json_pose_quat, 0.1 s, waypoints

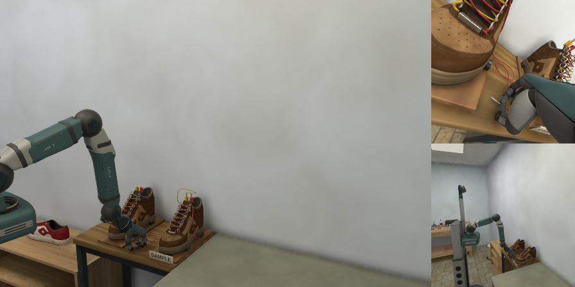R 557 -65 -4, 0 0 -100, 99 -16 0, 0, tips 18 39 106, 20 53 108, 7 45 65. Camera -510 -1370 876, 74 62 -25, 64 -77 0
{"arm": {"position": [0.557, -0.065, -0.004], "rotation": [0.000, 0.760, 0.650, -0.001], "gripper": 0.000, "thumb": [0.018, 0.039, 0.106], "index": [0.020, 0.053, 0.108], "middle": [0.007, 0.045, 0.065]}}

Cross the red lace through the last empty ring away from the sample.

{"arm": {"position": [0.564, -0.061, 0.035], "rotation": [-0.001, 0.758, 0.652, -0.001], "thumb": [0.018, 0.042, 0.105], "index": [0.020, 0.049, 0.106]}}
